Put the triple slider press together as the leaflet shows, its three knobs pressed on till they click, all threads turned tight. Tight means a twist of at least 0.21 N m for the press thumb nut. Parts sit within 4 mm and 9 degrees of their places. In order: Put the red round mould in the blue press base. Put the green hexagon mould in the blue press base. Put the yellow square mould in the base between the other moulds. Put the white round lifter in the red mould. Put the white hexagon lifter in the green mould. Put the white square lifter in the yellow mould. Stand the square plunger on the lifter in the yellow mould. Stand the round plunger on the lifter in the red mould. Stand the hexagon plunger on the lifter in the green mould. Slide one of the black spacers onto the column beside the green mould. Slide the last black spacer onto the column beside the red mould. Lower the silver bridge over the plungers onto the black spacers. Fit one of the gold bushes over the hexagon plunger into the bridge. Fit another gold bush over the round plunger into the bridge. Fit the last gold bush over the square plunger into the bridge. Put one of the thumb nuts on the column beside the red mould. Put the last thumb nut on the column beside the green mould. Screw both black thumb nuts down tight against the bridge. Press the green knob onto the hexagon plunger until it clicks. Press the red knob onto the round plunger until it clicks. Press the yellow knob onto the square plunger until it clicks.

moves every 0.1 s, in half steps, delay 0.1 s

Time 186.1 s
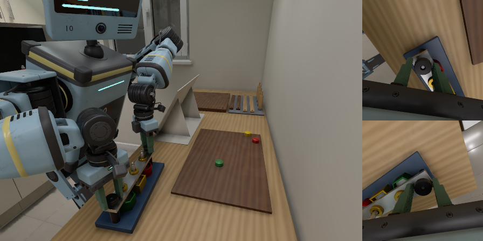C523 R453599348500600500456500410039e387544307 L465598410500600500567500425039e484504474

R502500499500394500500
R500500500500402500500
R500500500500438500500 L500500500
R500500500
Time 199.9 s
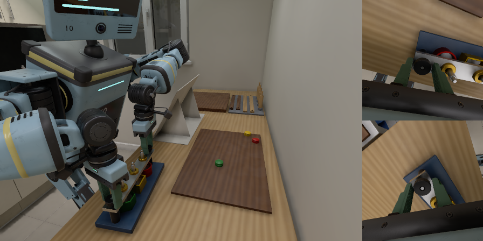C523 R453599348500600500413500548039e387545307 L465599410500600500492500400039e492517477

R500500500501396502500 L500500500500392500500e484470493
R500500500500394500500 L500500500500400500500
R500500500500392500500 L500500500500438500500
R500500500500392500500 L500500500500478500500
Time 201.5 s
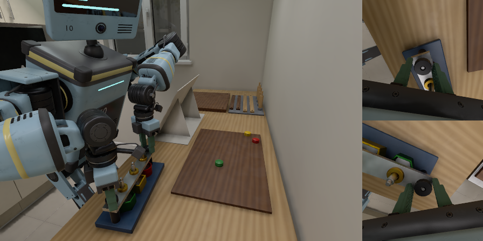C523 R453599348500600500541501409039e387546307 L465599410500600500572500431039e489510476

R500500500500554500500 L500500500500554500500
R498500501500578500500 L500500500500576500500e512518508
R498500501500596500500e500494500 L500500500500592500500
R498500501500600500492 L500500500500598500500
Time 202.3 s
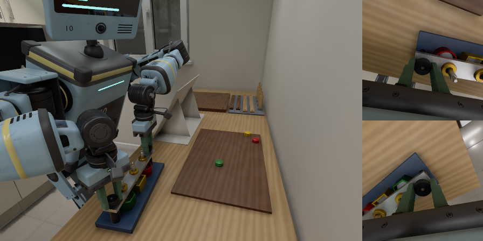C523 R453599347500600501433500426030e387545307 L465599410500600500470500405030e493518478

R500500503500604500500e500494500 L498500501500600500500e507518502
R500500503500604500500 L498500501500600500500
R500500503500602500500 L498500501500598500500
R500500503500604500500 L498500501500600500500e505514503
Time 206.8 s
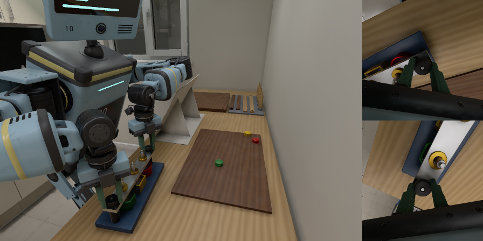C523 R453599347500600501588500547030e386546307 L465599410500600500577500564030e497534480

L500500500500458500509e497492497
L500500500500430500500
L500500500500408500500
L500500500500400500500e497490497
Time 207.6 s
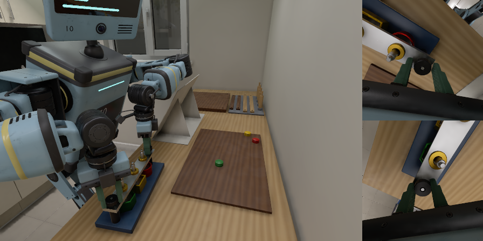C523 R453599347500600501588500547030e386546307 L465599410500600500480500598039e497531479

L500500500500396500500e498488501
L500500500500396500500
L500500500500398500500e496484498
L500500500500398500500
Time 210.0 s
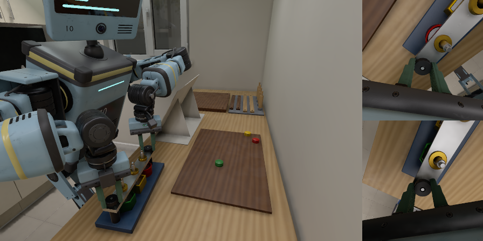C523 R453599347500600501588500547030e386546307 L465599410500600500402500482030e495525479

L500500500500588500500
L500500500500568500500
L500500500500544500500
L500500500500534500500
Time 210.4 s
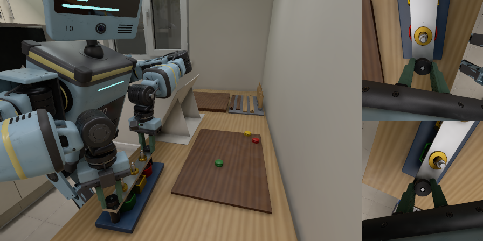C523 R453599347500600501588500547030e386545307 L465599410500600500410500544030e496528479

L500500500500532500500
L500500500500532500500e500498500
L500500500500532500500
L500500500500532500500
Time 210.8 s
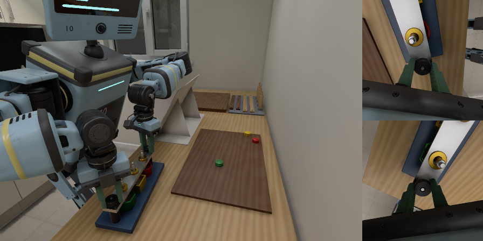C523 R453599347500600501588500547030e386546307 L465599410500600500424500565030e496529479

L500500500500530500500
L500500500500522500500
L500500500500514500500
L500500500500512500500
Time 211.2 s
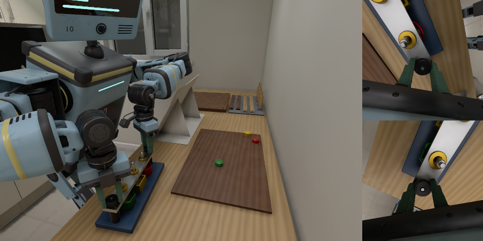C523 R453599347500600501588500547030e386546307 L465599410500600500439500580030e497530479

L500500500500500500500
L500500500500494500500
hold
hold
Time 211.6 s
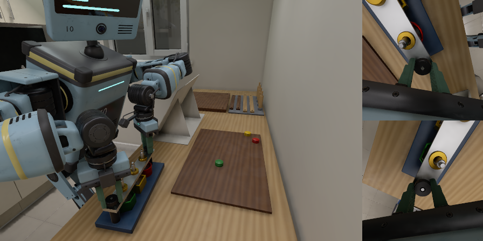C523 R453599347500600501588500547030e386546307 L465599410500600500441500581030e497530479

hold
L500500500500530500500
L500500500500554500500
L500500500500540500500
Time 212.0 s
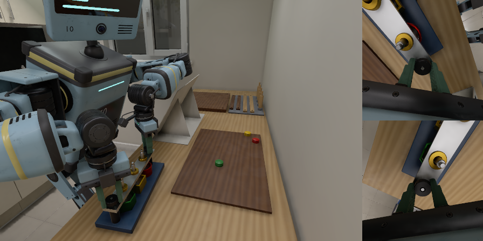C523 R453599347500600501588500547030e386546307 L465599410500600500453500588030e497530479

L500500500500516500500
hold
hold
R500500500500500500513 L500500500500502500513
hold
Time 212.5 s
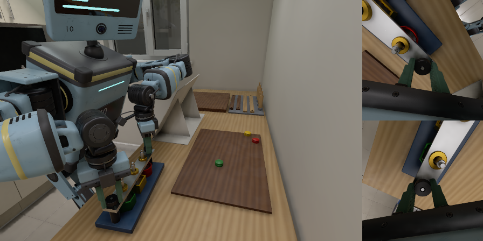C523 R453599347500600501588500547030e386546307 L465599410500600500463500593030e497531479

L500500500500502500500
hold
R500492500 L500490500
R500478500 L500474500
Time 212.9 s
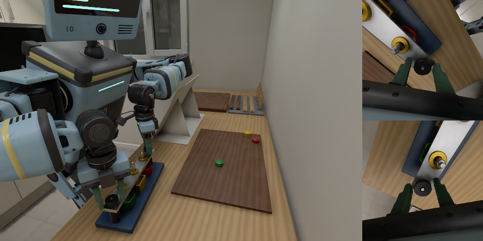C523 R453599347500600501588500547043e386546307 L465599410500600500464500593043e497531479

R507460499500494500500 L500448503e497466508
R520444499500482500500 L501422510e495448515
R531440500500472500505 L501404520
R541450499500468500500 L502400533
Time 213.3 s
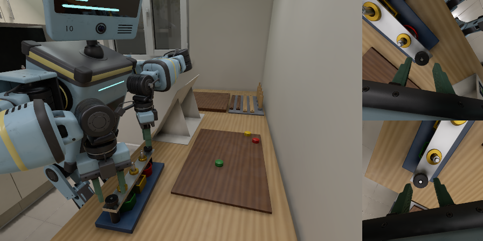C523 R455591347500600501585499552043e388544307 L465588411500600500464500593043e496524481

R548460498500466500500 L502400543
R551470498500464500500 L503408556
R554474499499464498500 L503414566e499456564
R557478499499466498500 L504420573e497458571
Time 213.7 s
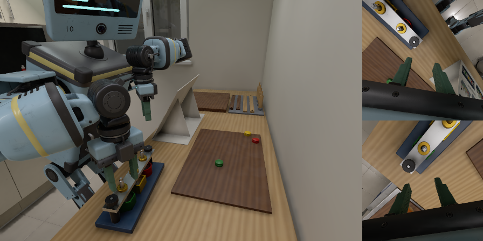C523 R465582347500600501569499572048e399543308 L465566420500600499465501594043e496514491

R560482496500466500500 L502428580e498468578
R563486496498468501500 L503436587e498480581
R556490497499472498500 L504442591e495484586
R543498498499480498500 L504452594e493490590
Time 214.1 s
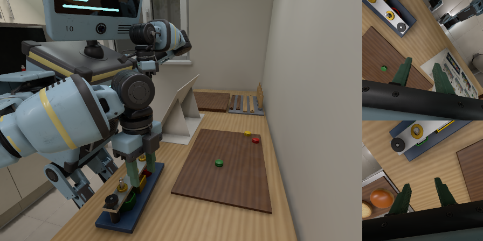C523 R478578347499600501548499588048e411541311 L466550438501600499465501594043e496507508

R526502499499490498500 L504468581e491496579
L503488556
R502502499 L500500531
hold
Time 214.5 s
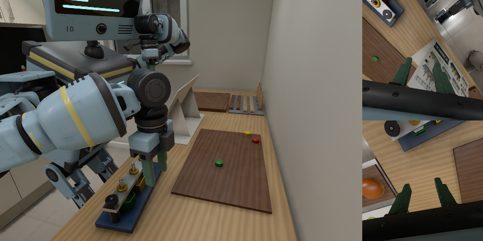C523 R484578347500600501539499592048e416541312 L467543455501600499465501594043e494506525

L501500502
hold
hold
B500501500
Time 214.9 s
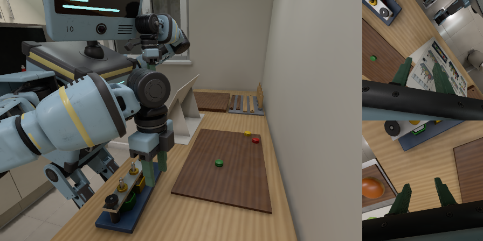C523 R484577346500600501539499592048e416541312 L467543457500600500465500594043e494506527

B501504500
B502508500
B503512500
R503500503 B505517500
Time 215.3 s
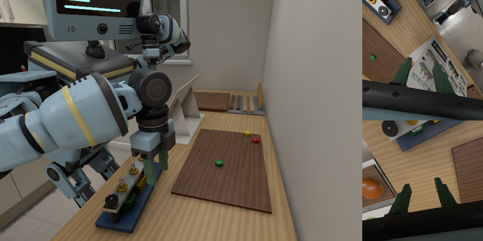C523 R485577348500600501539499592048e417541314 L468543459500600500465500594043e495506528

B506521500
B506524500
B507527500
B508530500
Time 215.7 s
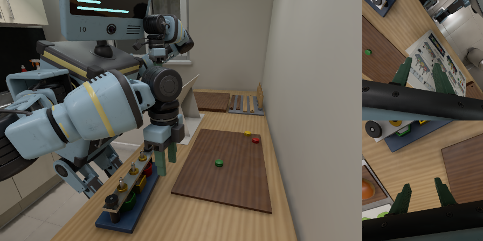C523 R490578357500600501539499592048e422541322 L473543467500600500465500594043e500506536

B509532500
B509534500
B509536500
B510537500
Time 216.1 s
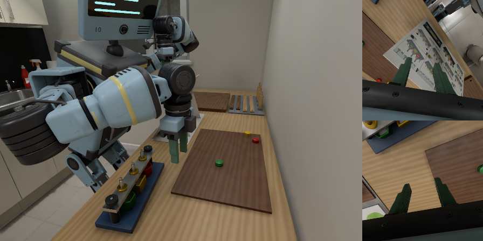C523 R498578370500600501539499592048e429541334 L481543480500600500465500594043e507506548

B510537499
B510537499
B510537500
B510536500
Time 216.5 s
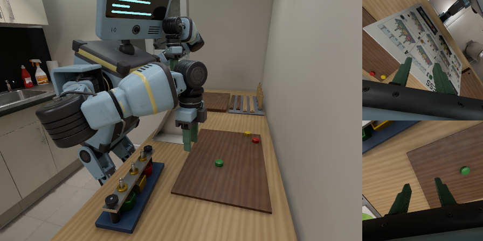C523 R507578385500600501539499592048e438541349 L490543495500600500465500594043e516506563

B509534500
B508532500
B508530500
B507527500
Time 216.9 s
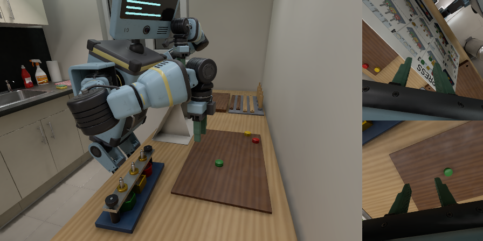C523 R515577398500600501539499592048e446541362 L498543508500600500465500594043e524506577

B506524500
B506520500
B505516500
B503513500
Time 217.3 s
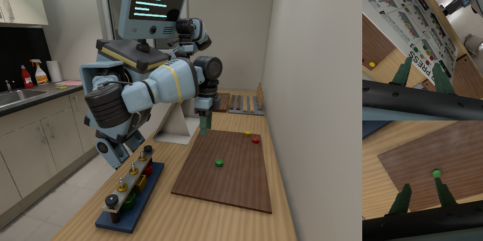C523 R520577407500600500539499592048e452541372 L503543517500600500465500594043e530506586

B502509500
hold
hold
hold
